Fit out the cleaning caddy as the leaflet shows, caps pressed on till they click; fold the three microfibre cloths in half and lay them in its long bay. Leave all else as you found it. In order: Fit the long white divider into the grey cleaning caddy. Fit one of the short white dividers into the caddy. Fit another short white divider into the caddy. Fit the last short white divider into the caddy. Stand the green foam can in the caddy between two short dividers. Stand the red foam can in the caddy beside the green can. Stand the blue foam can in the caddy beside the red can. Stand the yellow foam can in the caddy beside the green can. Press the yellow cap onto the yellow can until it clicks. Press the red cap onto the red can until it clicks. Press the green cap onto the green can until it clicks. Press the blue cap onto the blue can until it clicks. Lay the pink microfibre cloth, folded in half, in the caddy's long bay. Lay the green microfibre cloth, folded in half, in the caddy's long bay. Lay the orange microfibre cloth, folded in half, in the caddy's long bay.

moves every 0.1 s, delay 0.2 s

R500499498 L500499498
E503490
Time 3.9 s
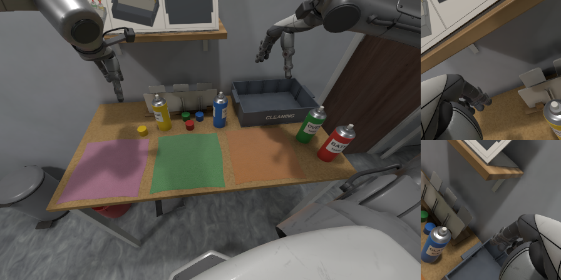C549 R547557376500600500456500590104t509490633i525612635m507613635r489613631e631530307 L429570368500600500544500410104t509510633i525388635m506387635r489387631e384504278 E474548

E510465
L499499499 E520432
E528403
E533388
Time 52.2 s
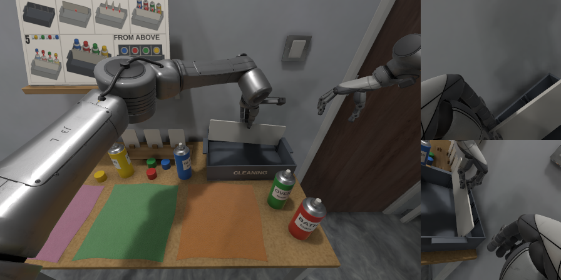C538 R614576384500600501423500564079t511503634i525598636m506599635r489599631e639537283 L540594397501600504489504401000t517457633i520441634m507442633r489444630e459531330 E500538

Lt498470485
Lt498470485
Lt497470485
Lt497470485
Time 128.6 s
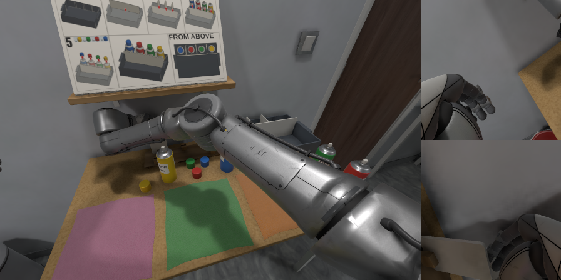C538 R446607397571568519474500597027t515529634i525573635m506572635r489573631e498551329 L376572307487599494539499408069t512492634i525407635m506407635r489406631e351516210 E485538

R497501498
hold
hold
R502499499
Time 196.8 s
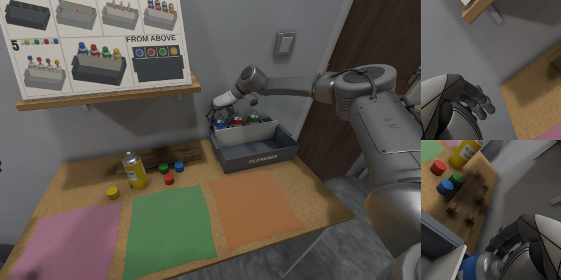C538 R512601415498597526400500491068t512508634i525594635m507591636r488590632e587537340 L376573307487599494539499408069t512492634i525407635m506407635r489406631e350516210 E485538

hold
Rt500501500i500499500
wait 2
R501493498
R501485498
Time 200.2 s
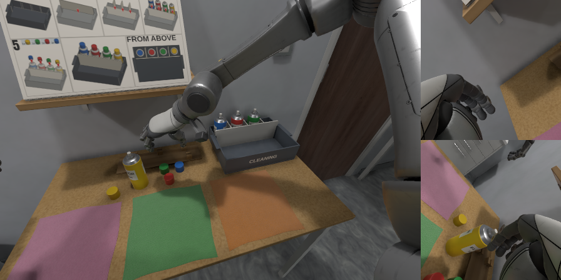C538 R462585351495593537400497493081t511502634i525599636m507600636r488600631e556485324 L376573308487599494539499408069t512492634i525407635m506407635r489406631e351516210 E485538

R463499495504503499500
R464500496504503499500
R465504500
R468509504502501500500
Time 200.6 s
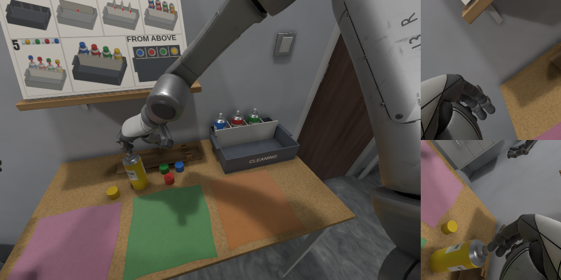C538 R445585350499591542400500497081t511502634i525599636m507600636r488600631e531479315 L376573308487599494539499408069t512492634i525407635m506407635r489406631e351516210 E485538

R475517509
R482522509
R491525505501500501500e482519508
R498524501
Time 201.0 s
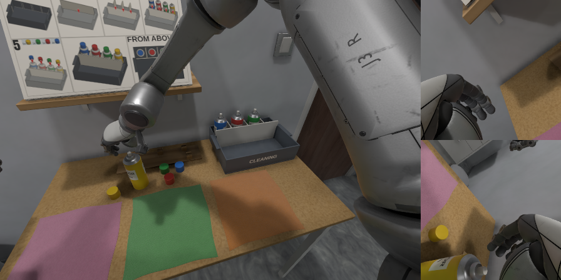C538 R434593353500590543400500498081t511502634i525599636m507600636r488600631e518486316 L376573308487599494539499408069t512492634i525407635m506407635r489406631e351516210 E485538

R502520502
R502515499
R502508499
hold
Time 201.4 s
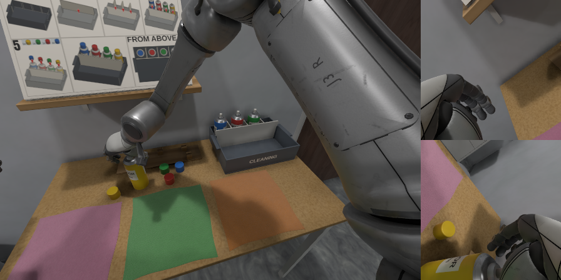C538 R433602353499590544400500499081t511502634i525599636m507600636r488600631e514491318 L376573308487599494539499408069t512492634i525407635m506407635r489406631e351516210 E485538

hold
hold
Rt501504500i500497500m500497500r500496500
Rt501507500i500494500m500493500r500492500
Rt502510500i500491500m500490500r500490500
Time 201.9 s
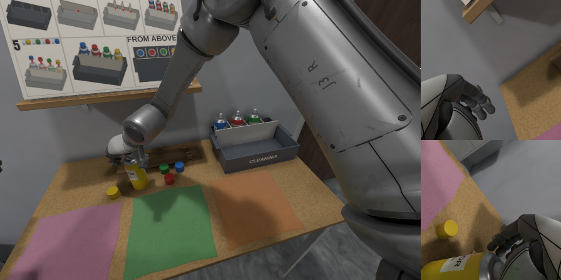C538 R433602353499590544400500498080t511503634i525599636m507599636r488600631e513491318 L376573308488599494539499408069t512492634i525407635m506407635r489406631e351516210 E485538

Rt502511500i500489500m500489500r500489500
Rt502511500i500489500m500489500r500489500
Rt502511501i500489500m500489500r500489500
Rt500498500i500489500m500489500r500489500
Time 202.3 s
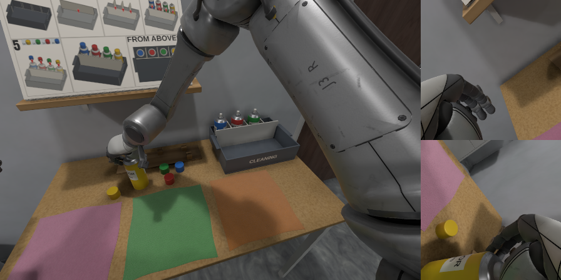C538 R433602353499590544400500498053t513516634i525585636m507585636r488584631e513491318 L376573308488599494539499408069t512492634i525407635m506407635r489406631e351516210 E485538

Rt500504499i499496499m500499499r500496500
Rt501521496i498490498m500497498
Rt504539491i498486497m500496498
Rt504540489i498480495m500491497
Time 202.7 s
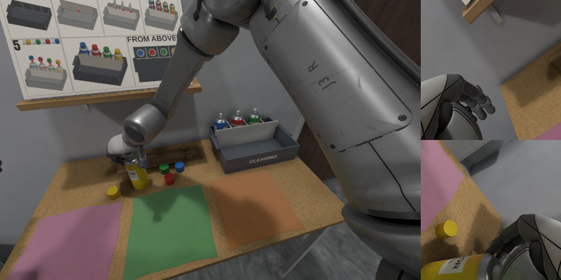C538 R433603353499590544400500498051t513515634i525583635m507581635r488578631e513491318 L376573308488599494539499408069t512492634i525407635m506407635r489406631e351516210 E485538

Rt504539489i498476495m499487497r500499500
Rt503537489i498474494r500497500
Rt503537489
Rt503537489
R501496499t503537489
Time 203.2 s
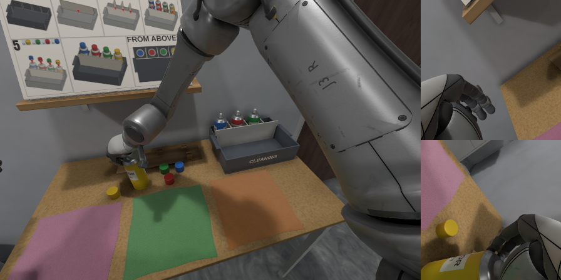C538 R433602353499590544400500498048t513519634i526585636m506582635r488576631e513491318 L376573308488599494539499408069t512492634i525407635m506407635r489406631e351516210 E485538

R502491498t503537489
R504484498t503537489
R507478497t503537489
R513476496t503537489
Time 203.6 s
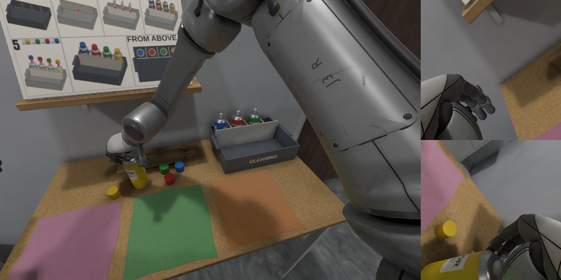C538 R433599353499590544400500498048t513519634i526585636m506582635r488576631e515489317 L376573308488599494539499408069t512492634i525407635m506407635r489406631e351516210 E485538

R521480496500499500500t503537489
R528485496t503537489
R532489496t503537489
R533490496500499500500t503537489
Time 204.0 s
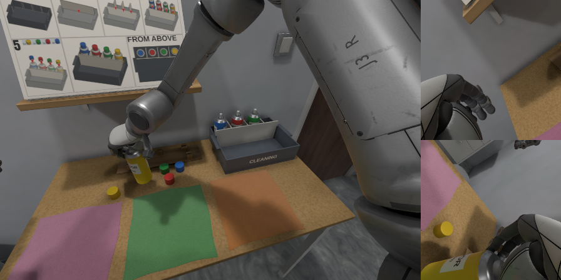C538 R441591352499590544400500497048t513519634i526585636m506582635r488576631e525482316 L376573308488599494539499408069t512492634i525407635m506407635r489406631e351516210 E485538

R533490495t503537489m501487497
R534490495t503537489
R534490495t503537489
R533490496t503537489m500487496
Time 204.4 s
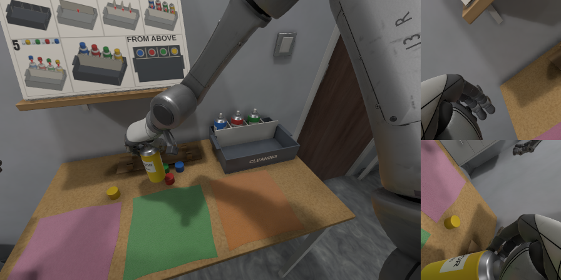C538 R455587350498590544400499496048t513519634i527584636m507582636r488576631e538477315 L376573308488599494539499408069t512492634i525407635m506407635r489406631e351516210 E485538

R533491496500499500500t503537489
R533491496t503537489i496474494
R533490497499499499500t503537489
R532491501t503537489
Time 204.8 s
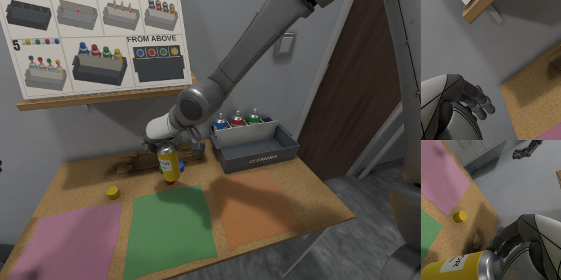C538 R469584348497589545400499495048t513519634i526584636m507582636r488576631e553474314 L376573308488599494539499408069t512492634i525407635m506407635r489406631e351516210 E485538

R531492506t503537489
R531492511t503537489
R531491514500501500500t503537489
R530491515t503537489
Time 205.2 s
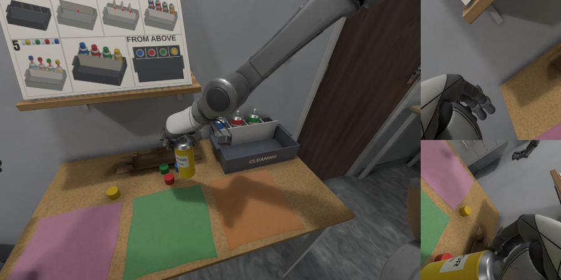C538 R483581350497590544400500494048t513519634i526584636m507582636r488576631e571477314 L376573308488599494539499408069t512492634i525407635m506407635r489406631e351516210 E485538

R529491515t503537489
R529492514t503537489e540521501
R530492514500501500500t502537489e541525500
R530491515t502537489e541529500
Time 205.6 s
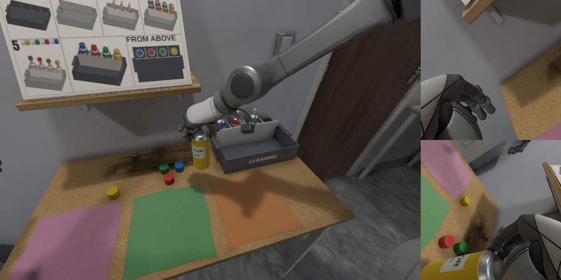C538 R495577357497590544400499495048t513519634i526584636m507582636r488576631e589484313 L376573308488599494539499408069t512492634i525407635m506407635r489406631e351516210 E485538

R530491515t502537489e539531499
R530492515500501499500t502537489e534528497
R530492515t502537489e528523494
R529491514500501500500t502537489
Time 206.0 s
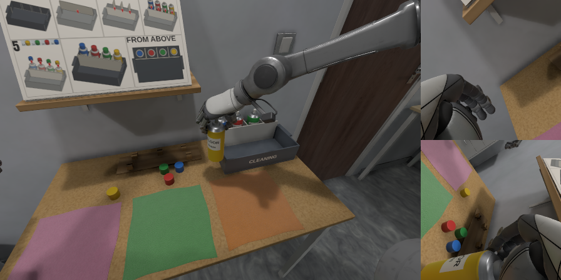C538 R508575364498590544400500496048t513519634i526584636m507582636r488576631e606496312 L375573308488599494539499408069t512492634i525407635m506407635r489406631e350516210 E485538

R528491514t502537489
R528493515t502537489
R529495516t502537489
R529497518500501500500t502537489
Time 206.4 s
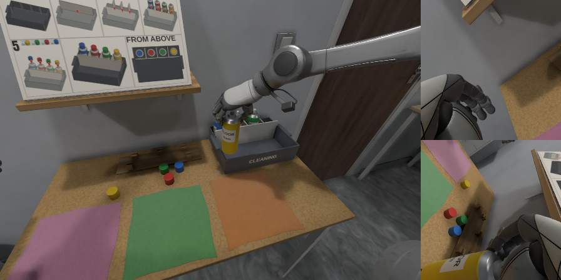C538 R522571372498590544400500497048t513519634i526584636m507582636r488576631e616504307 L375573308488599494539499408069t512492634i525407635m506407635r489406631e350516210 E485538

R528498518t502537489
R527499517t502537489
R527498518t502537489
R528498518500501500500t502537489
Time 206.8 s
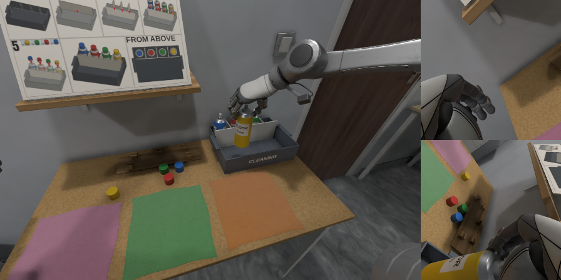C538 R533571379498590544400499497048t513519634i526584636m507582636r488576631e622509304 L375573308487599494539499408069t512492634i525407635m506407635r489406631e350516210 E485538

R528499517t502537489
R527499517t502537489
R527498518t502537489
R528498518t502537489
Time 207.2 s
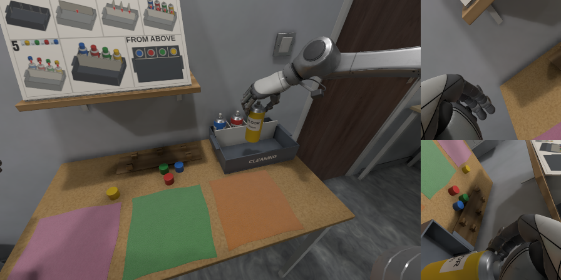C538 R545571387498590543400499498048t513519634i526584636m507582636r488576631e625513303 L375573308487599494539499408069t512492634i525407635m506407635r489406631e350516210 E485538

R528499518501501499500t502537489
R527498518t502537489e498501503
R527498518500501500500t502537489
R527498517500501500500t502537489
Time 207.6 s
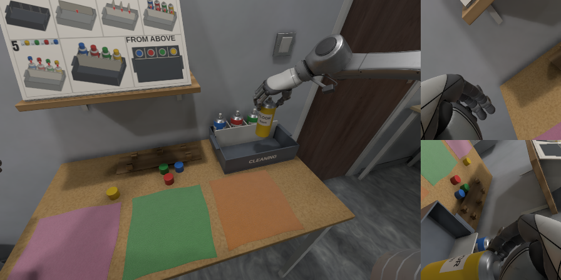C538 R559571396499590544400499498048t513519634i526584636m507582636r488576631e626515303 L375573308487599494539499408069t512492634i525407635m506407635r489406631e350516210 E485538

R527499517t502537489
R524499519t502537489
R519499523t502537489
R511499519t502537489
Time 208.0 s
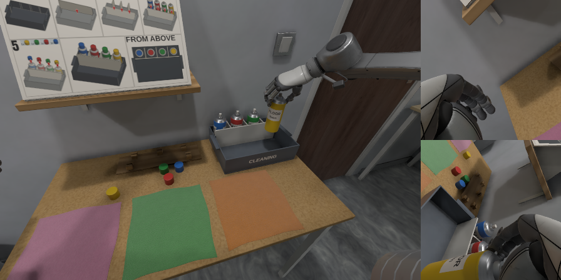C538 R569571404499590544400499499048t513519634i526584636m507582636r488576631e625517306 L375573308487599494539499408069t512492634i525407635m506407635r489406631e350516210 E485538

R504498508t502537489
Rt501537489
Rt501537489
Rt501537489
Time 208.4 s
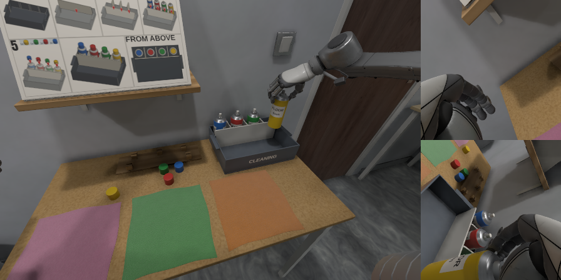C538 R572571409499590544400499499048t513519634i526584636m507582636r488576631e623518309 L375573307487599494539499408069t512492634i525407635m506407635r489406631e350516210 E485538

Rt501537489
Rt501537489
R499499499t501537489
Rt501537489
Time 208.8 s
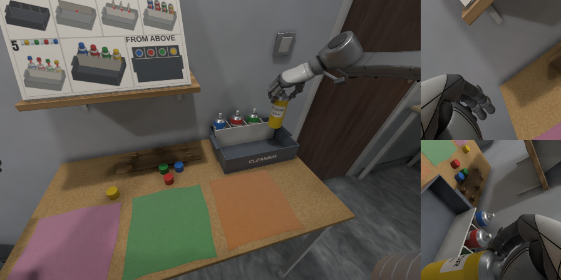C538 R572571409499590544400500499048t513519634i526584636m507582636r488576631e623518309 L375573308487599494539499408069t512492634i525407635m506407635r489406631e350516210 E485538

Rt501537489
Rt501537489
Rt501537489
R500498501t501537489
R500498512t501537489
R500499525t501537489
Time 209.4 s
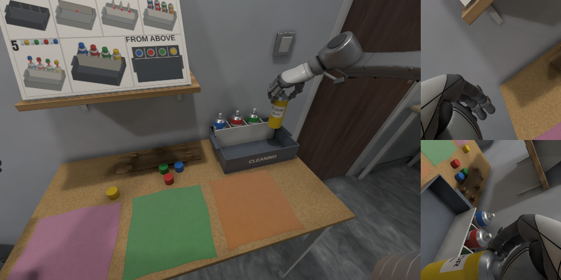C538 R572571410499590544400500499048t513519634i526584636m507582636r488576631e622519309 L375573308487599494539499408069t512492634i525407635m506407635r489406631e350516210 E485538

R500501532t501537489
R500501532t501537489
R500500527t501537489
R500499522t501537489
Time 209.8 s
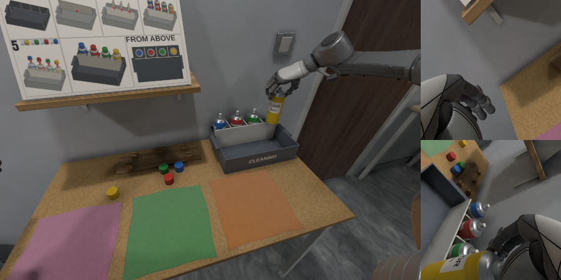C538 R573572422499590543400499499048t513519634i526584636m507582636r488576631e614522320 L375573307487599494539499408069t512492634i525407635m506407635r489406631e350516210 E485538

R500499517t501537489
R500499511t501537489
R500498505t501537489
Rt501537489
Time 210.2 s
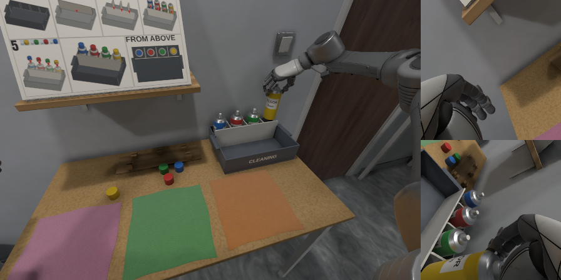C538 R573573431499590543400499499048t513519634i526584636m507582636r488576631e606527327 L375573307487599494539499408069t512492634i525407635m506407635r489406631e350516209 E485538

Rt501537489
Rt501537489
Rt501537489
Rt501537489
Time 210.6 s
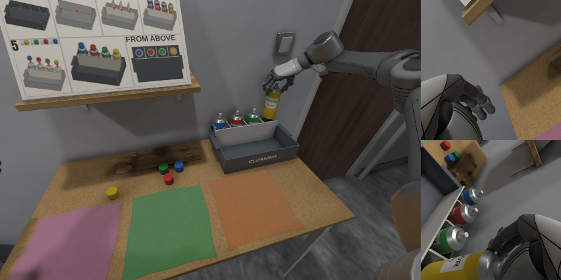C538 R573573431499590544400500499048t513519634i526584636m507582636r488576631e606527328 L375573307487599494539499408069t512492634i525407635m506407635r489406631e350516210 E485538

R499500498t501537489
R499504498t501537489
R500509498t501537489
R500513499t500537489m501488497
R500516499t500537489
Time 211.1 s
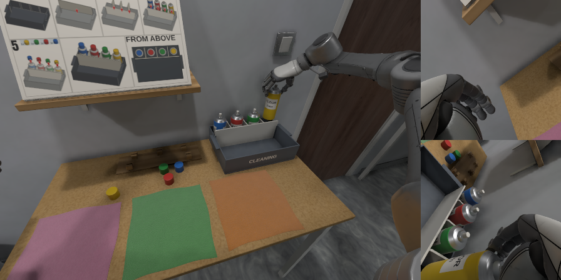C538 R573576431499590544400500499048t513519634i526584636m507582636r488576631e606528328 L375573307487599494539499408069t512492634i525407635m506407635r489406631e350516210 E485538

R499519498t500537489e499507502
R500521498t500537489
R500521498t500537489
R500521498t500537489
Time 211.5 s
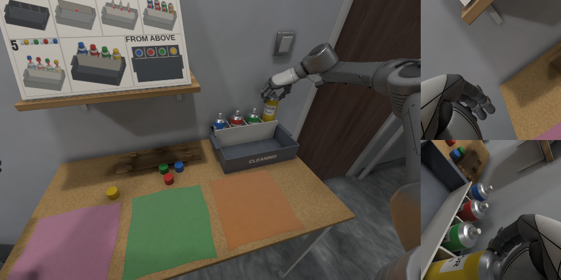C538 R572584431499590544400500499048t513519634i526584636m507582636r488576631e607531328 L375573307487599494539499408069t512492634i525407635m506407635r489406631e350516210 E485538

R499521498t500537489
R499518499t500537489
R500516499t500537489
R500512498t500537489
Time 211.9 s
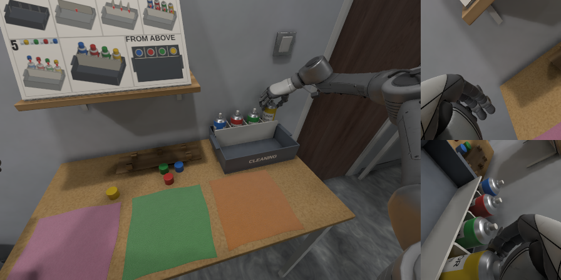C538 R572594431499590544400500499048t513519634i526584636m507582636r488576631e607535329 L375573307487599494539499408069t512492634i525407635m506407635r489406631e350516209 E485538

R500508498t500537489
R500503498t500537489
R500501498t500537489
Rt500537489
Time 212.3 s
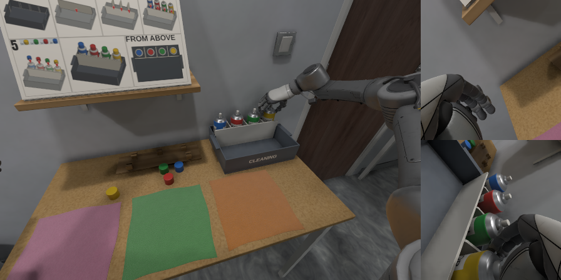C538 R572599431499590544400500499048t513519634i526584636m507582636r488576631e607538329 L375573307487599494539499408069t512492634i525407635m506407635r489406631e350516209 E485538

Rt500537489
Rt500537489
Rt500537489
Rt500537489
R500497498t500537489
Rt500537489
R500497498t500537489
Rt500537489
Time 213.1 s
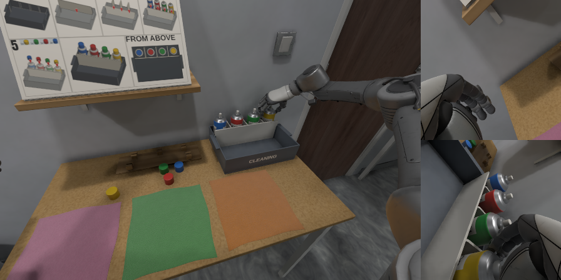C538 R572599431499590544400500499048t513519634i526584636m507582636r488576631e607538329 L375573307487599494539499408069t512492634i525407635m506407635r489406631e350516209 E485538

Rt500537489
Rt500537489
R500500498t500537489
R500501498t500537489
R500502499t500537489
R500502499t500537489
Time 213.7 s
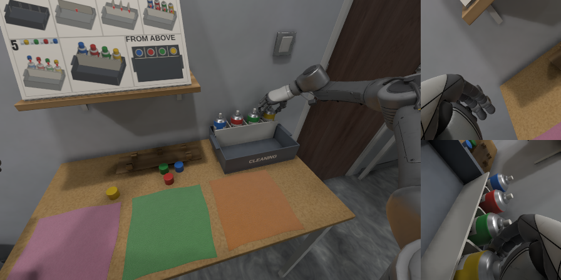C538 R572600431499590544400500499048t513519634i526584636m507582636r488576631e608538329 L375573307487599494539499408069t512492634i525407635m506407635r489406631e350516210 E485538

R499502498t500537489
R499502498t500537489
Rt501537489
R500498499t501537489
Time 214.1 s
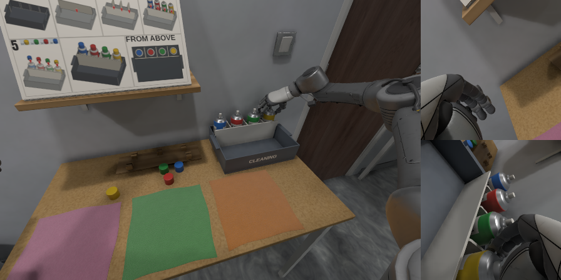C538 R572601431499590544400500499048t513519634i526584636m507582636r488576631e608539329 L375573307487599494539499408069t512492634i525407635m506407635r489406631e350516210 E485538

Rt501537489
Rt501537489
Rt501537489
Rt501537489
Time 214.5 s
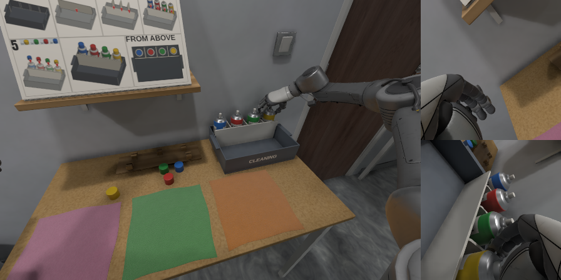C538 R572600431499590544400500499048t513519634i526584636m507582636r488576631e607539329 L375573307487599494539499408069t512492634i525407635m506407635r489406631e350516210 E485538

Rt501537489
R500499499t500532492i497478495m500489497
Rt500514498i499491499m500495499
R500499498t500499500i500501500m500501500
Rr500501500
Ri500501500m500501500r500502500
Rt500501500i500501500m500501500
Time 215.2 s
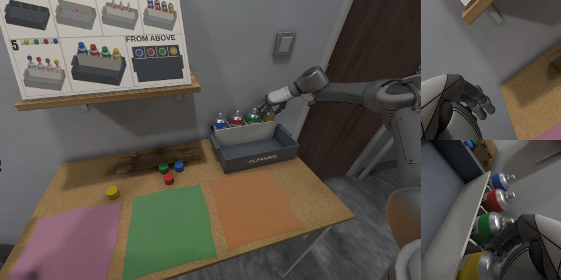C538 R572600431499590544400500499053t513516634i526586636m507583636r488576631e608539329 L375573307487599494539499408069t512492634i525407635m506407635r489406631e350516210 E485538

Rt500499500i500502500m500502500r500503500
Rt499495500i499506500m500506500r500507500
Rt499492500i499507500m500508500r500513500
Ri499505500m500505500
Rt500498500i500502500
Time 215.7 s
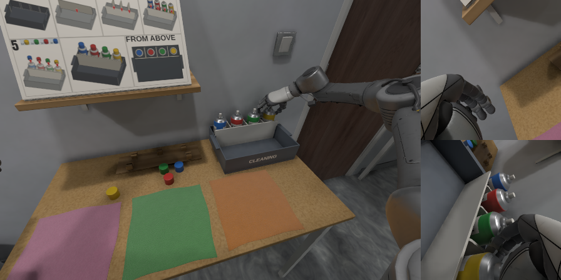C538 R572601431499590544400500499062t512511634i525591636m507589636r488584631e607539329 L375573307487599494539499408069t512492634i525407635m506407635r489406631e350516210 E485538

Rt500502500
hold
Ri499500499
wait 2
Ri500501500
hold
R500494499
R500487498i500501500
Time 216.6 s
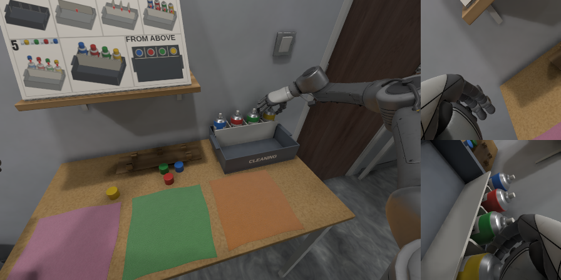C538 R572601431499590544400500499065t512511634i524592635m507591636r488591631e607539329 L375573307487599494539499408069t512492634i525407635m506407635r489406631e350516210 E485538

R500478498
R500472497i500499500
R499469495
R498469490t500501500i500498500m499499499
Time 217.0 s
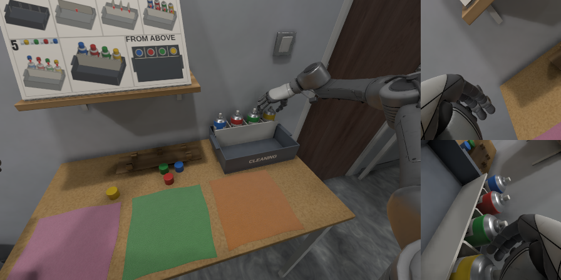C538 R572592431499590544400500499065t512511634i524593635m507591636r488591631e608535328 L375573307487599494539499408069t512492634i525407635m506407635r489406631e350516210 E485538

R495477480
R492486470i500498501m500499500r500499500
R490492464t500502500i500498500
R488493462t500507500i500496500m500498500
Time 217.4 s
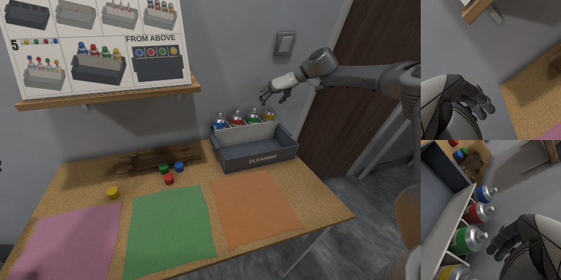C538 R571583425500590544400500500063t512511634i524591635m506590635r488591631e614527321 L375573307487599494539499408069t512492634i525407635m506407635r489406631e350516210 E485538

R485496464t500502500i501498500m500499500
R481498468r500499500
R475502473
R471505477499498500500m500499500e498493499
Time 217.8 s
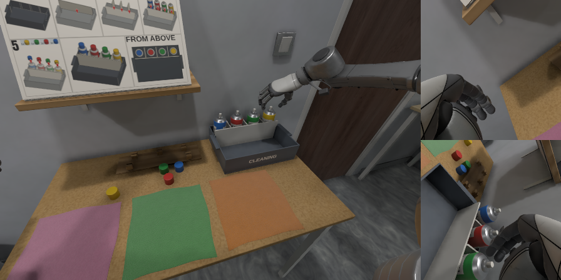C538 R563581408500590545400500500058t513515634i525588635m507589635r488590631e622521312 L375573308487599494539499408069t512492634i525407635m506407635r489406631e350516210 E485538

R468506479
R468506479499498501500r500499500
R468506479499498501500
R468506479499498500500t500501500i500499500m500499500
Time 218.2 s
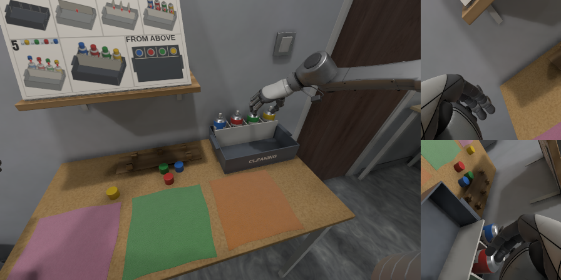C538 R552584400499590544400500498058t513514634i525588636m507588635r488589631e621519311 L375573308487599494539499408069t512492634i525407635m506407635r489406631e350516210 E485538

R468506479499498500500
R469507479
R468506478499498501500
R468506478r500499500
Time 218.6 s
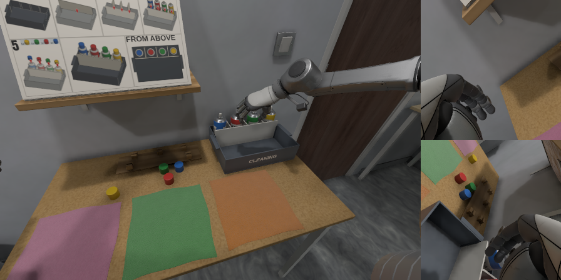C538 R537587392498590543400500496057t513514634i525587636m507587635r488588631e618517313 L375573308487599494539499408069t512492634i525407635m506407635r489406631e350516210 E485538

R468506479499498500500
R468506479i500499500m500499500
R469507479500498500500t500501500
R469506479500498500500r500499500
